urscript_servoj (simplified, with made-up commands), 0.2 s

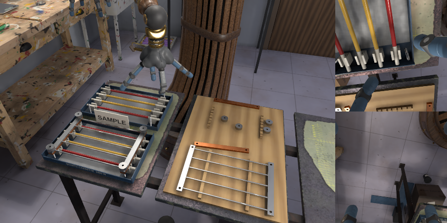R joints 84 65 -101 133 64 -100 -41, 462 -353 236, 0 0 -100, 0 100 0, 195, tips 0 -110 179, 109 0 179, 0 109 179, -109 0 179. L joints -51 72 117 118 -60 -76 -6, 518 307 109, 0 0 -100, -35 -94 0, 85, tips 0 59 179, 145 0 158, 0 -46 177, -146 0 158. Torso joints 490. Camera 1049 1027 730, -48 -59 -65, -77 63 -1
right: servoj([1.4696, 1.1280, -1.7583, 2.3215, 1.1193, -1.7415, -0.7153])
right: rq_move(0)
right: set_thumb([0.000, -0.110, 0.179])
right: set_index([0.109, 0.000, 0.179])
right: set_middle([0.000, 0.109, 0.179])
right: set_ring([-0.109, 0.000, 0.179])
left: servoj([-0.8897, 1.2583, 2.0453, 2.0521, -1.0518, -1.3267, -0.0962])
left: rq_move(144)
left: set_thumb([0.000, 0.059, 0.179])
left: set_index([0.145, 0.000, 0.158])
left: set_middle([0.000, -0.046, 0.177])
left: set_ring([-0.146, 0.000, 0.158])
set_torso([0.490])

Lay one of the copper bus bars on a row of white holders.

left: servoj([-0.8779, 1.2288, 2.0512, 2.0924, -1.0175, -1.3601, -0.1949])
left: rq_move(172)
left: set_thumb([0.000, 0.046, 0.178])
left: set_middle([0.000, -0.035, 0.163])
